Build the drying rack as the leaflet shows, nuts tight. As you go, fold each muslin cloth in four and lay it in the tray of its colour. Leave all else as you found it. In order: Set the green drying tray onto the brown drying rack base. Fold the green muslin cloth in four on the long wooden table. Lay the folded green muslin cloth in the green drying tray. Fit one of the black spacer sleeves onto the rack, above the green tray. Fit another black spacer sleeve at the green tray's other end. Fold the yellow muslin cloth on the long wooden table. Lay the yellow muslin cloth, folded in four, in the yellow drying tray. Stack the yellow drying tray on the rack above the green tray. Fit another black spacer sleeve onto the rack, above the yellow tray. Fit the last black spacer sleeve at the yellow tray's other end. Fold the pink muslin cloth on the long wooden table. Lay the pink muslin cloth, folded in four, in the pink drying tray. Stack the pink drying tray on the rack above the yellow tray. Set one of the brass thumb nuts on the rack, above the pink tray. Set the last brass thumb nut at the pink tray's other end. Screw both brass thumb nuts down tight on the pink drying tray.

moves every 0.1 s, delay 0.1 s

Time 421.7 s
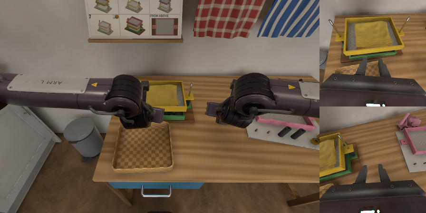C547 R559609347516571568597499477032e615537278 L494609344516571568597500478032e410542299 E500547

B499488500
B498481500
B497474500
R502500499 B496468500
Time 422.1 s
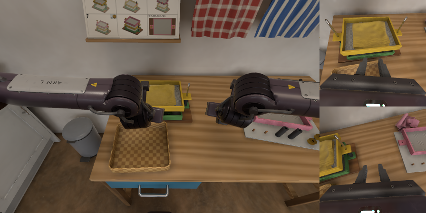C547 R560609347517571568597499477032e617537278 L494609344516571568597499478032e413542299 E500547

B496463500
B495458499
B495454499
B494449500
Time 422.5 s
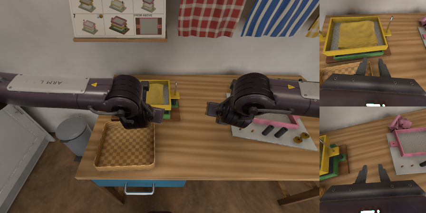C547 R559609347517571568597499477032e615537278 L494609344516571568597499478032e411542299 E500547

B494445500
B493442500
B493439499
B493437499
